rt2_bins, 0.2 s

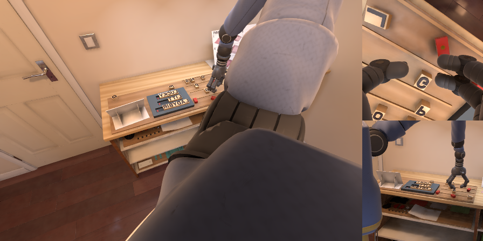R 302 -869 76, 1 -1 -100, 17 99 -1, 38, tips 0 -31 159, 15 29 161, -15 29 160. Base. Head -59 51. Camera 92 -75 710, 33 -53 -78, -86 -52 0

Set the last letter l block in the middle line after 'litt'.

0 99 101 124 129 127 92 192 128 128 128 128 128 128 128 128 128 128 128 128 128 128
